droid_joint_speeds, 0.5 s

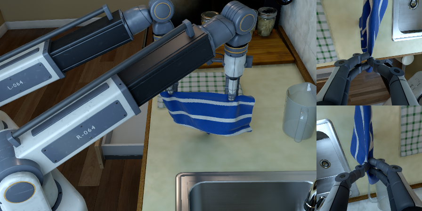R joints 16 108 202 4 -106 -51, 633 -322 1110, 6 5 -100, 80 59 7, 0, tips 0 -7 146, 12 7 148, -12 6 147. L joints -32 109 192 9 -106 71, 531 -174 1111, -5 -14 -99, -80 -59 13, 0, tips 0 5 143, 12 -7 146, -12 -6 145. Torso joints 649. Camera -27 -782 1693, 50 61 -61, 73 -67 -7

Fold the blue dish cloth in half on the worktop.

[-0.07, -0.11, -0.024, 0.19, 0.24, 0.10, 1.00, 0.000, 0.000, 0.000, 0.000, 0.000, 0.000, 0.000, 0.000, 0.000, -0.06, -0.06, -0.059, -0.52, 0.25, -0.10, 1.00, 0.000, 0.000, 0.000, 0.000, 0.000, 0.000, 0.000, 0.000, 0.000, 0.000]
